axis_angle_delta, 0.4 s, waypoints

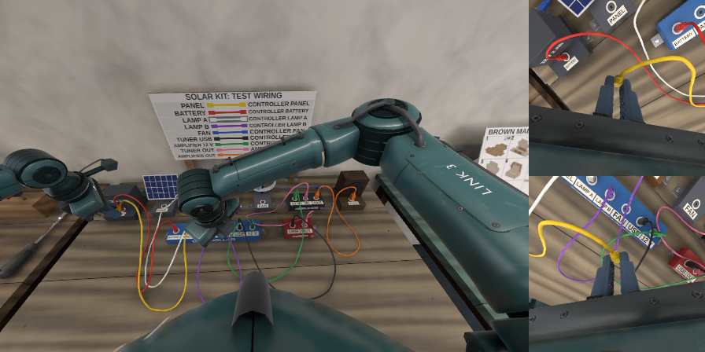R 364 93 159, 25 0 -97, 75 -63 19, 10. L 441 411 156, 25 0 -97, -74 -64 -19, 10. Base. Camera 113 -4 568, 75 -3 -67, -5 -100 0

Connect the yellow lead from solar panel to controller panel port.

right position: 7.1 12.9 -1.8; rotation: 0.79 -0.43 -0.45 27.8; gripper: 0.0
left position: 10.4 -4.5 -1.9; rotation: -0.77 -0.47 0.44 27.9; gripper: 0.0
base: 0.0 0.0 0.0
